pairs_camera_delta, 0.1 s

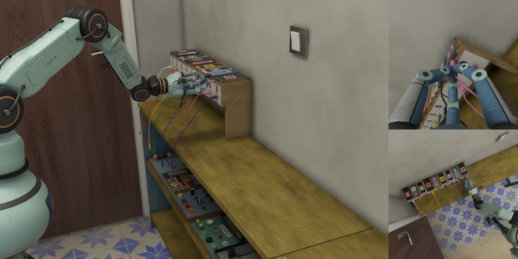R 36 -179 1673, 94 -12 32, -3 90 43, 0, tips 0 -8 146, 9 3 148, -6 2 147. Base. Camera 1460, -5 -93 -37

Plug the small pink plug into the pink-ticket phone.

position x=+4 y=+0 z=+2 rotation rx=+0.3 ry=+0.2 rz=-0.5 thumb thumb_x=+0 thumb_y=+5 thumb_z=-3 index index_x=-11 index_y=-5 index_z=-6 middle middle_x=+9 middle_y=-4 middle_z=-6
